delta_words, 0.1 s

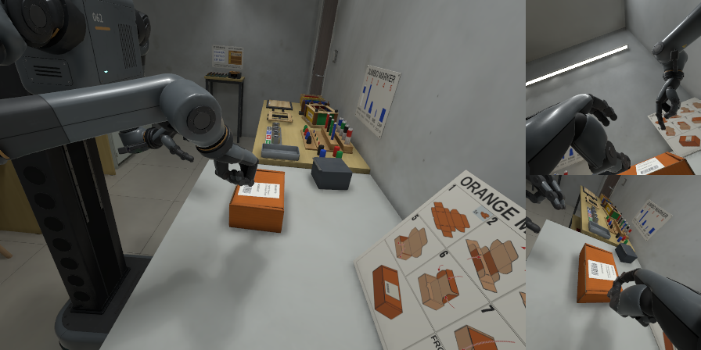R -43 294 468, 0 100 -1, 65 0 76, 0, tips 35 77 94, 30 110 121, 6 40 65, -13 37 59. L -173 279 674, 86 36 -36, -41 91 -6, 62, tips 17 -7 124, 27 -86 125, 6 -86 125, -13 -40 67. Base. Camera 1249, 4 47 88, 100 -8 0

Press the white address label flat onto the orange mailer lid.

done
